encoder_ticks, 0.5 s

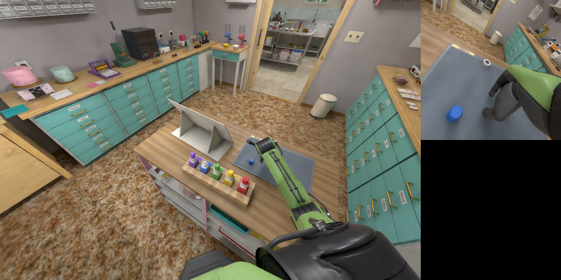R joints 11 33 92 -87 65, 491 -456 67, 0 0 -100, 40 -92 0, 16, tips 15 25 124, 15 69 125, 6 43 75, -10 40 66. Torso joints 793. Base. Head -17 46. Camera 127 -24 709, 66 -21 -72, -30 -95 0
2170,2429,3100,1056,2784,16,15,25,124,15,69,125,6,43,75,-10,40,66,793,0,0,2048,1852,2570

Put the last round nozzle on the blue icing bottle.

2172,2428,3098,1055,2782,17,15,25,124,15,69,125,6,43,75,-10,40,66,793,0,0,1969,1852,2570
